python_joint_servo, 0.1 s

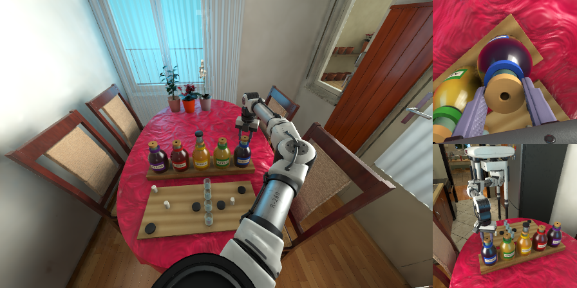R joints 54 97 -94 56 98 -91 34, 838 -294 981, 1 0 -100, -53 -85 0, 43. Torso joints 668. Base. Head -11 40. Camera 252 -16 1470, 75 -15 -64, -20 -98 0
arm.servo_j([0.948, 1.698, -1.635, 0.980, 1.708, -1.584, 0.593])
arm.gripper.move(0.043)
torso.move(0.668)
base.move(0.000, 0.000, 0.000)
head.move(-0.199, 0.698)

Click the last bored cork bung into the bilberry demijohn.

arm.servo_j([0.941, 1.667, -1.647, 0.971, 1.691, -1.564, 0.589])
arm.gripper.move(0.020)
torso.move(0.667)
